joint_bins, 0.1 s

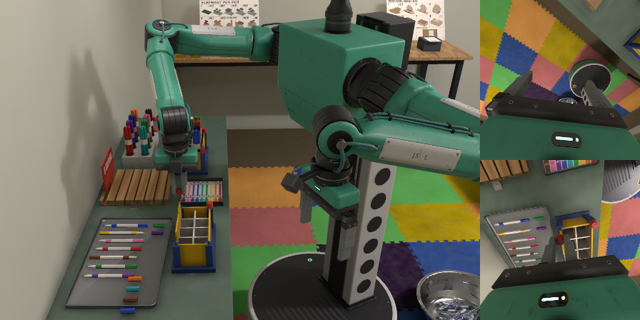R joints 97 17 -112 98 -85 70 13, 543 -8 151, 0 0 -100, -92 40 0, 17. L joints 132 89 -119 113 96 -101 25, 437 516 320, 0 0 -100, 0 -100 0, 110. Torso joints 657. Base. Camera 879 1067 850, -39 -79 -48, -90 44 0

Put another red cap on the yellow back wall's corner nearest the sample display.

128 128 128 128 128 128 128 0 128 128 128 128 128 128 128 255 128 128 128 128
